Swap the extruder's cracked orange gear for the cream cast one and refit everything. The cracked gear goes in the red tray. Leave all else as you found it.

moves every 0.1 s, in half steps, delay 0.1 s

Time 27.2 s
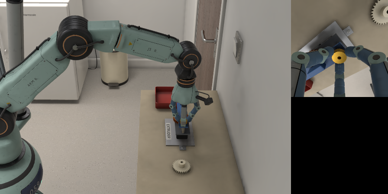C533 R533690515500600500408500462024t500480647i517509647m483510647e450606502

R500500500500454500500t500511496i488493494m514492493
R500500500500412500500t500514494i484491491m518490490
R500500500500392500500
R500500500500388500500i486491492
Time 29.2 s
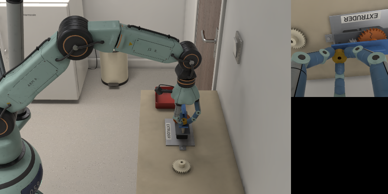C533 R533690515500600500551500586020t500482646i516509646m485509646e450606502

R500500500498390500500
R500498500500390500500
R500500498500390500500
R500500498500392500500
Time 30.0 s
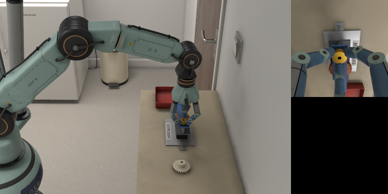C533 R533690515500600500410500543020t500482646i516509646m485510647e450606502

R498500500500480500500t500497500i503501500m497502500
R500500500502562500500t500496500i504502500m496503500
R500500500500600500500
R500500500500606500500t500497500
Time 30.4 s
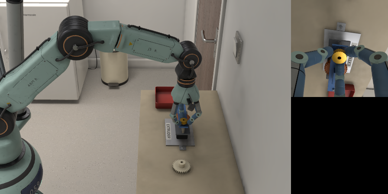C533 R533689515500600500412500547028t500478646i519511646m481512647e450606502

R500500500500606500500
R500500498500608500500i501501500m499500500
R500500500500606500500
R500500500500606500500t500499500
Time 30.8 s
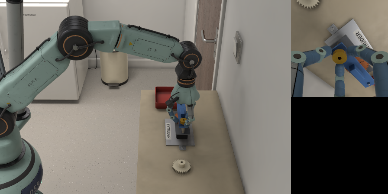C533 R533689515500600500474500596032t500476646i520512646m479512647e450606502

R500500500500606500500
R500500500502606500500
R500500500502606500500
R500500500500606500500
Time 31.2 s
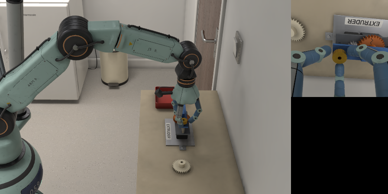C533 R533689515500600500552500586033t500475646i521512646m479512647e450606502

R500500500500606500500
R500500500500606500500
R500500500500608500500
R500500500502604500500
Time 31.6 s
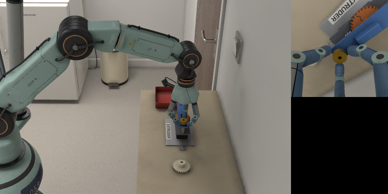C533 R533689515500600500598500522033t500475646i521512646m479512647e450606502

R500500500502606500500
R500500500500608500500
R500500500500608500500
R500500500500606500500t500504500i497498500m505497499
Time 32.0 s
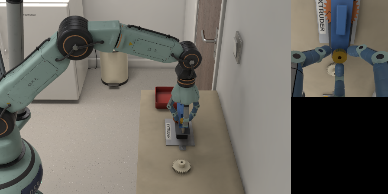C533 R533689515500600500583500444033t500475646i521512646m479512647e450606502

R500500500500604500500m505497499
R500500500500600500500t500504500i497498500m505497500
R500500500500564500500t500504500i497498500m504498500
R500500500500522500500t500504500i497498500m504498500
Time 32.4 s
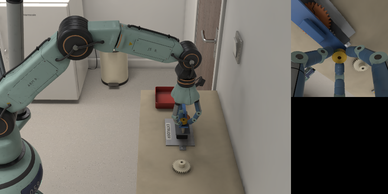C533 R533689515500600500524500403025t500479646i518511646m483510647e450606502

Rt500499500i497498500m499500500
Rt500502499i498499499m503498498
Rt500507497i492495496m509494495
R500498500t500510496i489494494m513492493
R500496500500492500500m512492494
R500496500500456500500
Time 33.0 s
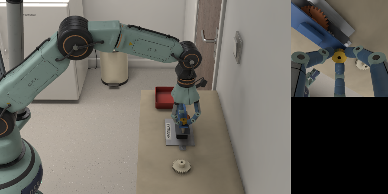C533 R533689515500600500520500402021t500481646i516509646m485509646e450606502

R500496500500416498500t500510496i489493494m513492494
R500496500500396498500t500511495i487492493m515492492
R500496500500394500500t500512494i486491492m517491491
R500496500500394500500
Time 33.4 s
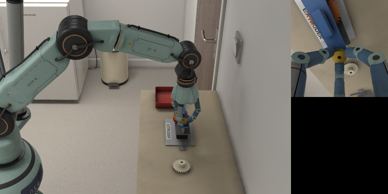C533 R533689515500600500567500426020t500482646i516510646m485509646e450605502

R500496500500392500500
R500496500498394500500
R500496500498394500500
R498494500500394500500
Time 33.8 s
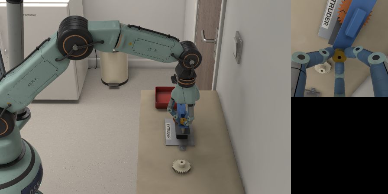C533 R533689515500600500600500498020t500482646i516509646m485509646e450606502

R498494500500394500500
R498496500500392500500
R498496500500392500500
R498494500498394500500
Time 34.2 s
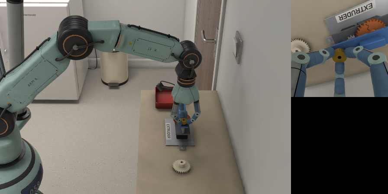C533 R533689515500600500571500571020t500482646i515510646m485509646e450606502

R498494500498394500500
R498494500500394500500
R498494500500392500500
R498494498500394500500
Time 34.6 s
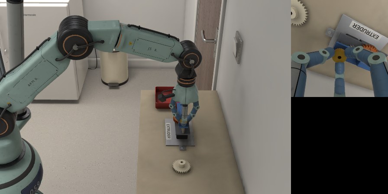C533 R533689515500600500497500600020t500482646i515510646m485509647e450606502

R498494498498392500500
R500498500498394500500
R500502500500392500500
R500502500500394500500
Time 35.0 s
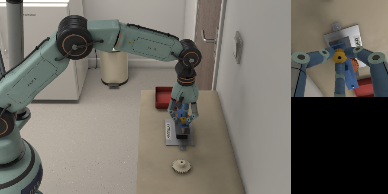C533 R533688515500600500426500567020t500482646i516509646m486509646e450606502

R498500500500402500500
R500500500500438500500
R500500500500478500500
Rt500509496i488492493m514491492
